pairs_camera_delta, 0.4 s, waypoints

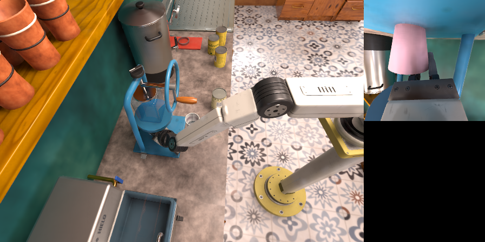R -124 45 817, -59 -20 79, -56 80 -21, 14. Camera 1566, -8 -52 -85

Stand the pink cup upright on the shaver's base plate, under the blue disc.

position x=+0 y=+1 z=+1 rotation rx=+0.3 ry=-0.6 rz=+0.2 grip=+16
